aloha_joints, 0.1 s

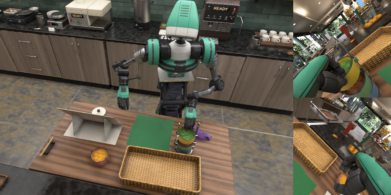R joints -21 53 39 130 58 -74 15, 400 -402 1133, 17 0 -99, 99 -1 17, 36, tips 15 21 125, 21 72 125, 4 73 125, -13 73 121, -27 75 110. L joints 17 24 -47 115 -10 -57 42, 476 4 984, 40 -11 -91, -87 28 -42, 0, tips 16 -41 124, 21 -54 125, 5 -53 125, -12 -58 121, -27 -51 109. Torso joints 386. Base. Camera 1386 -337 2103, -74 5 -67, 6 100 1
[0.294, 0.417, -0.817, 2.003, -0.175, -1.001, 0.740, 0.00, 0.016, -0.041, 0.124, 0.021, -0.054, 0.125, 0.005, -0.053, 0.125, -0.012, -0.058, 0.121, -0.027, -0.051, 0.109, -0.364, 0.934, 0.681, 2.270, 1.004, -1.298, 0.255, 0.38, 0.015, 0.021, 0.125, 0.021, 0.072, 0.125, 0.004, 0.073, 0.125, -0.013, 0.073, 0.121, -0.027, 0.075, 0.110, 0.386, 0.000, 0.000, 0.000]

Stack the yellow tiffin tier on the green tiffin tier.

[0.259, 0.412, -0.823, 1.947, -0.228, -0.925, 0.770, 0.00, 0.013, -0.073, 0.107, 0.019, -0.029, 0.112, 0.004, -0.044, 0.120, -0.012, -0.053, 0.119, -0.027, -0.052, 0.109, -0.364, 0.933, 0.682, 2.270, 1.005, -1.298, 0.255, 0.38, 0.015, 0.021, 0.124, 0.021, 0.072, 0.125, 0.004, 0.073, 0.125, -0.013, 0.073, 0.121, -0.027, 0.075, 0.110, 0.386, 0.000, 0.000, 0.000]
